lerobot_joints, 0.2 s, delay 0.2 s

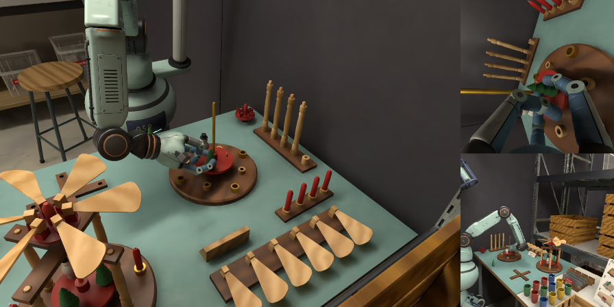R joints 24 39 109 71 77 29, 439 35 902, 16 91 -39, -18 -36 -91, 29, tips 0 29 102, 17 9 147, -16 12 147. Torso joints 236. Base. Camera 1016 -296 1432, -65 44 -62, 54 84 4
{"j1.pos": 23.6, "j2.pos": 39.0, "j3.pos": 109.2, "j4.pos": 70.6, "j5.pos": 77.3, "j6.pos": 28.9, "grip.pos": 20, "thumb_x.pos": 0.0, "thumb_y.pos": 28.5, "thumb_z.pos": 102.3, "index_x.pos": 16.5, "index_y.pos": 9.4, "index_z.pos": 146.9, "middle_x.pos": -16.3, "middle_y.pos": 11.6, "middle_z.pos": 147.2, "t1.pos": 236.2, "forward.pos": 0.0, "left.pos": 0.0, "turn_left.pos": 0.0}

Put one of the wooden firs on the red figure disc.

{"j1.pos": 23.8, "j2.pos": 39.8, "j3.pos": 108.3, "j4.pos": 70.2, "j5.pos": 78.0, "j6.pos": 30.1, "grip.pos": 10, "thumb_x.pos": 0.0, "thumb_y.pos": 28.2, "thumb_z.pos": 101.9, "index_x.pos": 5.9, "index_y.pos": 8.6, "index_z.pos": 143.2, "middle_x.pos": -6.9, "middle_y.pos": 9.8, "middle_z.pos": 143.4, "t1.pos": 236.2, "forward.pos": -0.2, "left.pos": 0.1, "turn_left.pos": 0.0}
